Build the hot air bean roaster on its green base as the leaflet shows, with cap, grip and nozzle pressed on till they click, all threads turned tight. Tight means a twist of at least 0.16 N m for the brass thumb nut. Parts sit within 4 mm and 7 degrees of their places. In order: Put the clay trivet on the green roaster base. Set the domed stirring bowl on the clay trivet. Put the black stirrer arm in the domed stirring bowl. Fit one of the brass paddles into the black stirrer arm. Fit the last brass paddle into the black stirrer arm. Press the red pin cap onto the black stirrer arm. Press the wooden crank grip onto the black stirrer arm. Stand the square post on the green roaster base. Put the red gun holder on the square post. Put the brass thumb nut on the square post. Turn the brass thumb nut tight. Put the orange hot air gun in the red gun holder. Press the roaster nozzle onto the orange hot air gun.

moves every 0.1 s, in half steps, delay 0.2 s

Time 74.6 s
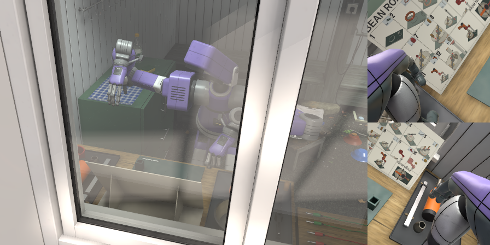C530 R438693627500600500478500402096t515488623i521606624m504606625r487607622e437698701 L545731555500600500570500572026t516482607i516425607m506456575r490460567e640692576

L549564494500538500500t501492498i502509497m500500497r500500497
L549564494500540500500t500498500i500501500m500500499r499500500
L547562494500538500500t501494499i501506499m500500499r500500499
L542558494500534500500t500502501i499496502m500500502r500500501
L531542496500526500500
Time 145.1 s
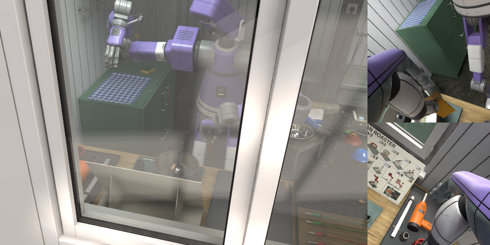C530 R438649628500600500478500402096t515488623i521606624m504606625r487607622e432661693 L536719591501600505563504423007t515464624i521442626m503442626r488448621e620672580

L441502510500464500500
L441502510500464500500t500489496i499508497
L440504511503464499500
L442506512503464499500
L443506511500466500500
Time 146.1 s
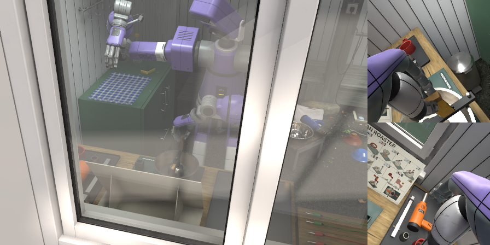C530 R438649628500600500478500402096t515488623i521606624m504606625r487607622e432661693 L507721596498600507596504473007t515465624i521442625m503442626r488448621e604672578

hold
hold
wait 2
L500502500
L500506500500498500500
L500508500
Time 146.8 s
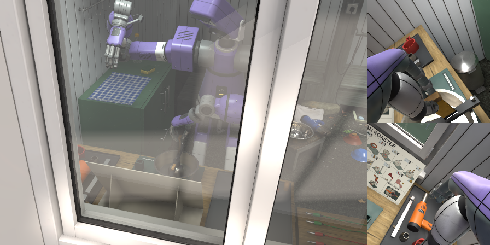C530 R438649628500600500478500402096t515488623i521606624m504606625r487607622e432661693 L506721596497600507597504475007t515465624i521442625m503442626r488448621e604673578

L502510501
L501510498i500507498
L500510500m501506497
L500510500
L499510502
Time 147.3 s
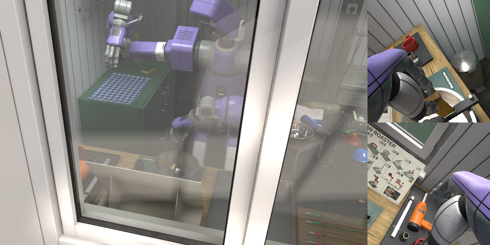C530 R438649628500600500478500402096t515488623i521606624m504606625r487607622e432661693 L506724596497600507597504476007t515465624i521442625m503442626r488448621e604674579

L500506500
L500504500
hold
hold
hold
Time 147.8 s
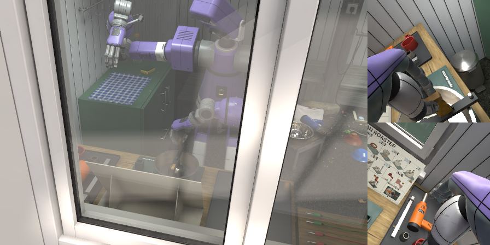C530 R438649628500600500478500402096t515488623i521606624m504606625r487607622e432661693 L506726596497600507597504476007t515465624i521442625m504443625r488448621e604675579

L502504501
L502510501
L500520500
L499528502
L501534503
L501536503
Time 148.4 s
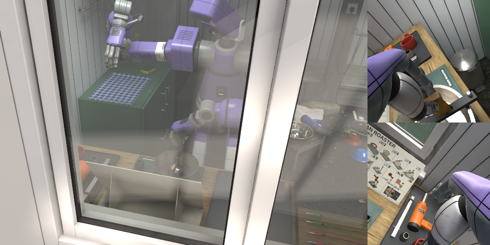C530 R438649628500600500478500402096t515488623i521606624m504606625r487607622e432661693 L506729596497600507597504476007t515465624i521442625m504443625r488448621e604677580

L502534501
L501532503
L500526500
L500518500
L500512500
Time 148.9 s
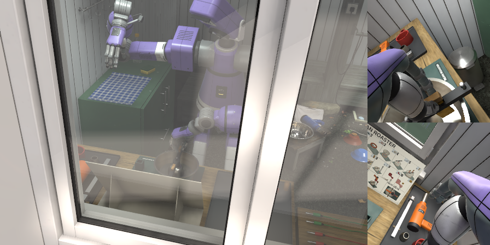C530 R438649628500600500478500402096t515488623i521606624m504606625r487607622e432661693 L506738597497600507597504476007t515465624i521442625m504443625r488448621e604682581

hold
L500502500
Lt501489497m500505498
L500500500500498500500
hold
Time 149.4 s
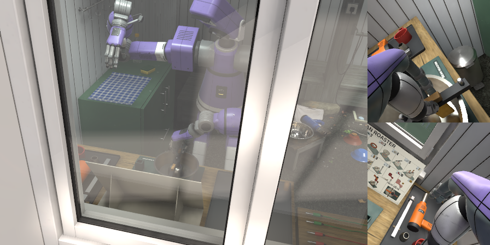C530 R438649628500600500478500402096t515488623i521606624m504606625r487607622e432661693 L506740597497600507597505476007t515465624i521442625m504443625r488448621e604683582

hold
Lt501491498i499506498m501503499
Lt500497499i500502499m500501499
Lt500501500i500499500m500499500r500499500
Lt500501500i500499500r500498500
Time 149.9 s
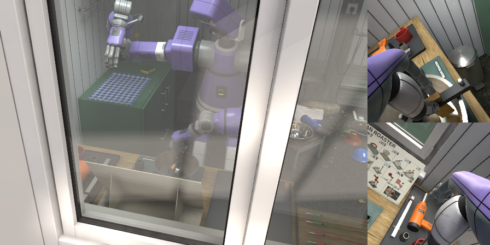C530 R438649628500600500478500402096t515488623i521606624m504606625r487607622e432661693 L506740597497600507597505477008t515465625i520442625m504442626r488448621e604683582

Lt500502500i500498500m500498500r500497500
Lt500502500i500498500m500497500r500497500
Lt500505500i500494500m500494500r500493500
Lt500508500i500491500m500491500r500488500
Lr500487500
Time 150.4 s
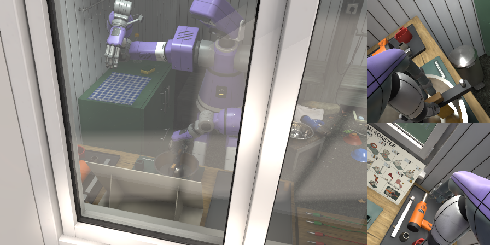C530 R438649628500600500478500402096t515488623i521606624m504606625r487607622e432661693 L506740597497600507597505477014t515468625i521440626m504439626r488445621e604683582

hold
Lt500501500
hold
hold
L500494500
L500486500e502486494
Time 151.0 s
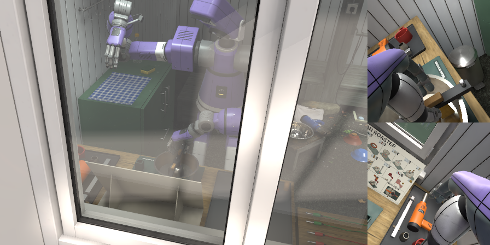C530 R438649628500600500478500402096t515488623i521606624m504606625r487607622e432661693 L506740597497600507597505477029t515475625i521431625m504431626r488431621e604683582

L500470500
L500458500
L500462500
L500470500
L502484501
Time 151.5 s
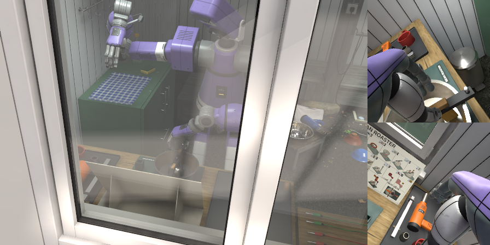C530 R438649628500600500478500402096t515488623i521606624m504606625r487607622e432661693 L506732597497600507597505476029t515475625i521431625m504431626r488431621e604679580

L500494500
hold
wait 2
Lt500504500i500495501m500504498r500501500
Lt500515501i498483502m501517486r500511495
Lt500527501i496473501m502524468r501528475
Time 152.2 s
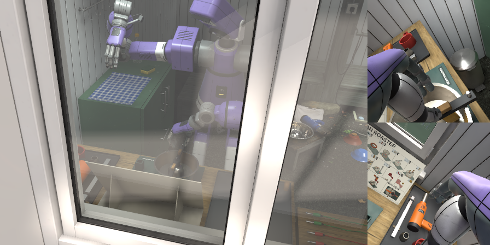C530 R438649628500600500478500402096t515488623i521606624m504606625r487607622e432661693 L506730597497600507597504477030t515476625i521430626m504432625r488431621e604678580

Lt500530499i495470497m502519458r502527458
Lt500523497m501508466r501515455
Lm501501482r501503473
Lm500500493r501499487
hold
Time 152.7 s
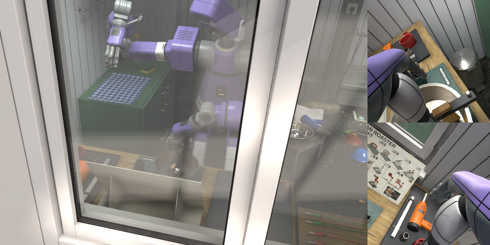C530 R438649628500600500478500402096t515488623i521606624m504606625r487607622e432661693 L506730597497600507597505477070t515511623i516395624m506456577r490460571e604678580

L503500499t500498501i499503501r500500497
L514500497500502500500t500492501i499508501
L529502492t500487501i500512501
L553506484500504500500t500487501i500512501
L575508477498506499500i500512500
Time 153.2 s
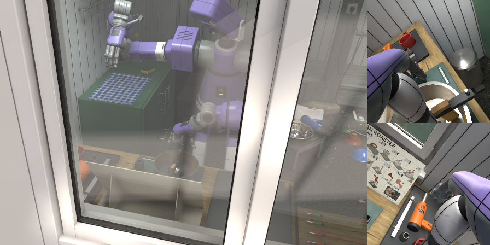C530 R438649628500600500478500402096t515488623i521606624m504606625r487607622e432661693 L508730597497600507597504476065t515508624i515401625m506457575r490460566e605678580

L589512472498508499500t500496499i500512500e581490512
L594514473498508499500t500497498i500510500e583490518
L594516473498506499500t500492499i500511500e582492524
L594518473498506499500t500490500i500511500e577494528
L598520470498508499500t500489500i500505500e576494533
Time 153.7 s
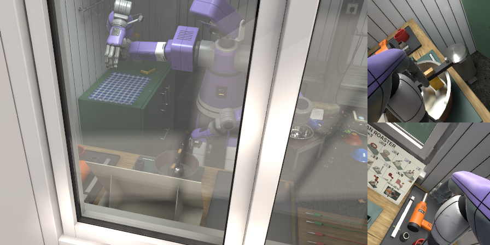C530 R438649628500600500478500402096t515488623i521606624m504606625r487607622e432661693 L532734589498600505595504470040t515493624i515421626m506457575r490460566e628676584

L598520470498508499500t500489500i500505500e570492536
L597520472498508499500t500490500e564490537
L594520473499508497500t501498500i501508499m500500499
L595520471499508497500t501486497i502518495m500500497r500499498
L596520469498506499500t500498500i500499500m500499500r500499500
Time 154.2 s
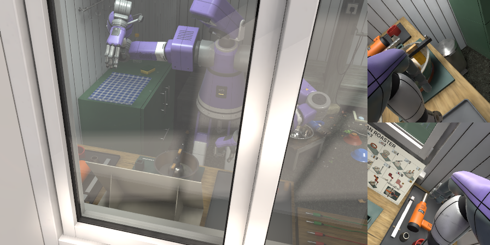C530 R438649628500600500478500402096t515488623i521606624m504606625r487607622e432661693 L558739582498600504593503463020t515479625i515430626m506457574r490460566e647674594

L594522473498506499500i499494501m500500501r500500501
L597522472498508499500
L597522472498508499500
L595524471498508499500e525488523
L595524471497508498500e520488517
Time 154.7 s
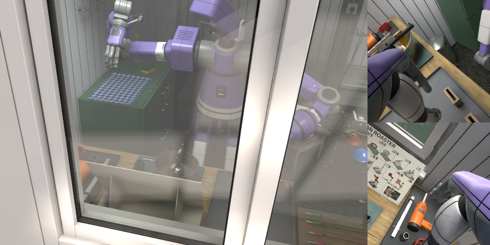C530 R438649628500600500478500402096t515488623i521606624m504606625r487607622e432661693 L582744575499600502591502458018t515476624i515430625m506457574r490460566e656673602

L592524471497508498500
L588526474498506499500
L582524477498506499500
L559518483
L538514489499504497500
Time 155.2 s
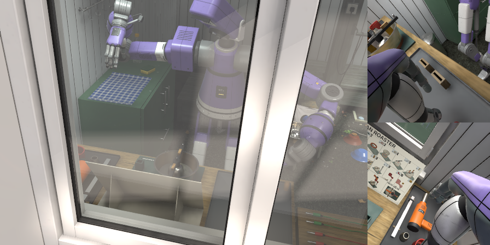C530 R438649628500600500478500402096t515488623i521606624m504606625r487607622e432661693 L608751567499600500587501451018t515476624i515430625m506457574r490460566e662672607

L516506494
hold
L500500500
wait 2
L500506500
L500514500500498500500
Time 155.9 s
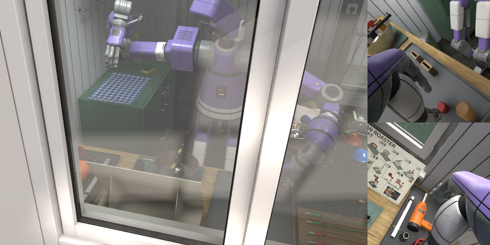C530 R438649628500600500478500402096t515488623i521606624m504606625r487607622e432661693 L613753565500600500586500450018t515476624i515430625m506457574r490460566e662672607

L500526500
L500534500
L500536500
L498530499
L500522500
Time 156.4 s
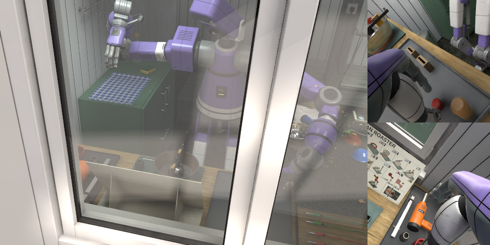C530 R438649627500600500478500402096t515488623i521606624m504606625r487607622e432661693 L613760565500600500587500451018t515476624i515430625m506457574r490460566e660676606

L500512500
hold
hold
Lt500496500i500502500
Lt500494500i500504500
Li500504500
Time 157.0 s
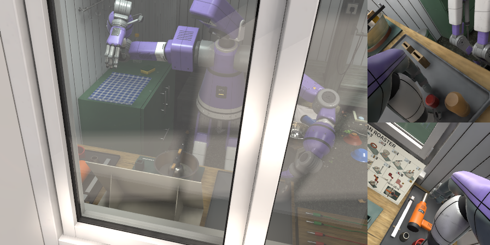C530 R438649628500600500478500402096t515488623i521606624m504606625r487607622e432661693 L613763565500600500587500450017t515476624i515430625m506457574r490460566e659677606

Lt500495500i500504500
Lt500496500i500504500
Lt500496500i500504500
Lt500496500i500505500
Lt500495500i500505500
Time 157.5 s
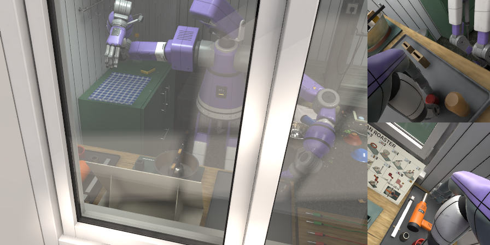C530 R438649628500600500478500402096t515488623i521606624m504606625r487607622e432661693 L613763565500600500587500451007t515468625i516436625m506457574r490460566e659677606

Lt500497499i500503499r500500499
Lt501493498i501507498m500500498r500500498
Lt501490496i502510496m500500497r500500497
L500498500m500500497r500500497
L500492500t501489497i502510497m500500497r500500497e502490497
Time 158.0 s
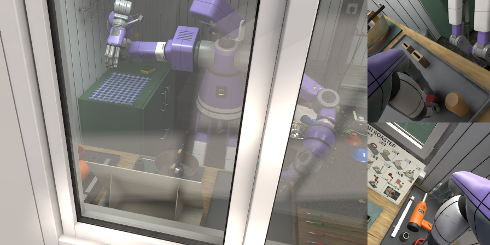C530 R438649628500600500478500402096t515488623i521606624m504606625r487607622e432661693 L613763565500600500587500451004t515467625i515438626m506457573r490460565e659677606

L500480500m500500497r500500497
L500470500m500500497r500500497
L500462500i501510497m500500497r500500497
L501458498
L500466500t501490497m500500497r500499497
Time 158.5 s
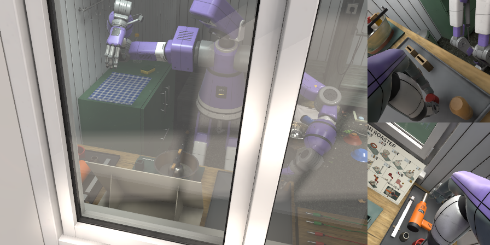C530 R438649627500600500478500402096t515488623i521606624m504606625r487607622e432661693 L613758565500600500587500451004t515466624i517438625m506456569r490460560e660675606

L500478500
Lm500500497
L500498500m500499498r500499499
hold
hold
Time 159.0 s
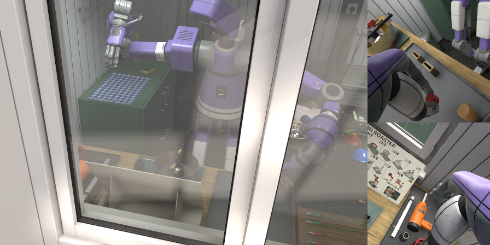C530 R438649628500600500478500402096t515488623i521606624m504606625r487607622e432661693 L613751565500600500587500451004t515466624i516438625m506456564r490459557e662671608

L489492502m500499499r500499499
L476480504500498500500
L455466507
L434458510500496500500
L419460512500496500500
L409464515500496500500e484492477
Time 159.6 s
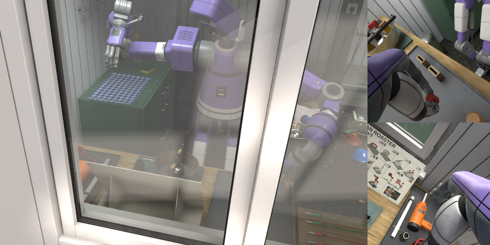C530 R438649627500600500478500402096t515488623i521606624m504606625r487607622e432661693 L608748566500600500587500451004t515466624i516438625m506455563r490457556e662670607

L404470516500496500500
L399474516500496500500
L401480517500496500500
L401482517499496502500
L398486518499496502500e452506460
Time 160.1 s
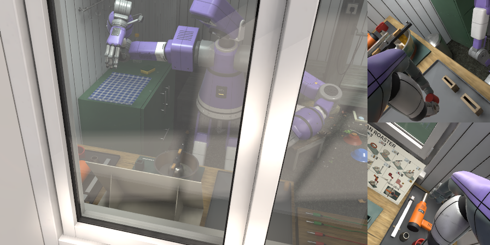C530 R438649628500600500478500402096t515488623i521606624m504606625r487607622e432661693 L581738570501600500589499455004t515466624i516438625m506455563r490457556e655671599

L399488516499496502500
L398490518498494499500
L401492517
L396492516499496502500
L396494516499496502500e423504464
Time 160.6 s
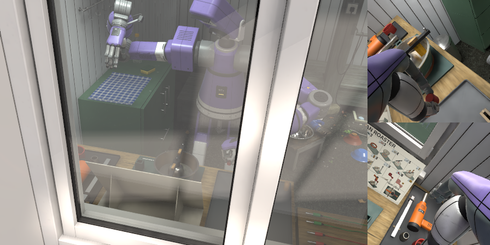C530 R438649627500600500478500402096t515488623i521606624m504606625r487607622e432661693 L557735574501600499591498459004t515466624i516438625m506455563r490457556e643672590

L396496516499496502500e417500466
L398496518497496501500
L400498519500494500500
L402498515
L405500515499496502500
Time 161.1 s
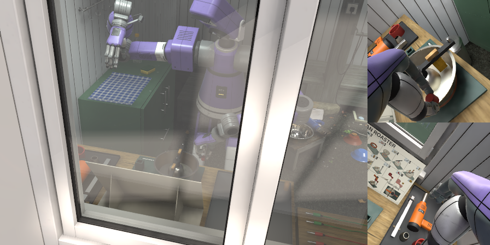C530 R438649627500600500478500402096t515488623i521606624m504606625r487607622e432661693 L527733579502600498593498462004t515466624i516438625m506455563r490457556e617675580

L412502515497496501500
L435502513
L460500507e461494498
L482500502499498502500e481494500
hold
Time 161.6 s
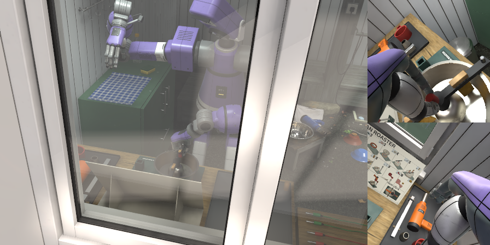C530 R438649628500600500478500402096t515488623i521606624m504606625r487607622e432661693 L505734583502600498594497465004t515466624i516438625m506455563r490457556e598676579

L500500500
hold
L500500500
L500504500
L500506500
L500510500
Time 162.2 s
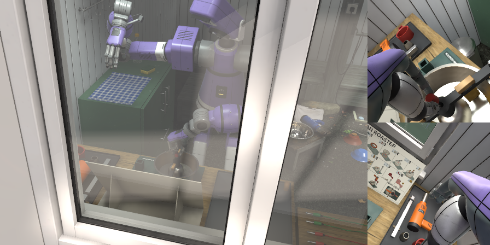C530 R438649628500600500478500402096t515488623i521606624m504606625r487607622e432661693 L503734583502600498594498466004t515466624i516438625m506455563r490457556e597676579

L500512500
L500512500
L500510500
L500510500
Lt502490497
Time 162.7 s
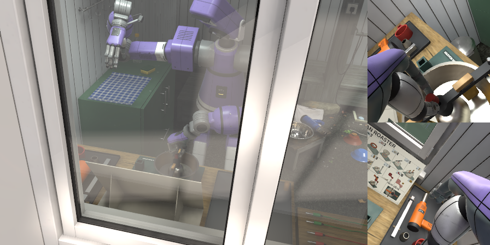C530 R438649628500600500478500402096t515488623i521606624m504606625r487607622e432661693 L503736583502600498594498466004t515466624i516438625m506455563r490457556e597677580

hold
hold
L500502500t502484495i502516495m500501501r500500501
Lt503478492i503522492
L502504501t502477491i503522491
